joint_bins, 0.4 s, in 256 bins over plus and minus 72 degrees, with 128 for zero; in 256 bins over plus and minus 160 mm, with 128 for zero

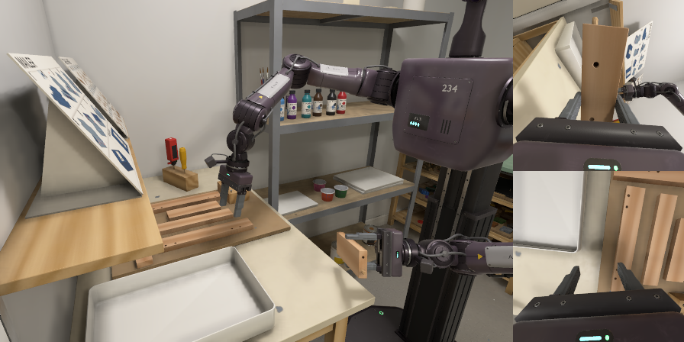R joints 104 33 -126 76 -57 10 123, 625 -248 154, 20 0 -98, 20 -98 4, 70. L joints 30 42 -111 106 72 -5 -77, 413 44 121, 88 -47 1, -18 -32 93, 59. Torso joints 784. Base. Camera 888 497 574, -40 -84 -36, -90 43 -1

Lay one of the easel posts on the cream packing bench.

121 135 126 114 137 129 129 162 114 129 137 135 126 135 161 115 129 128 128 128
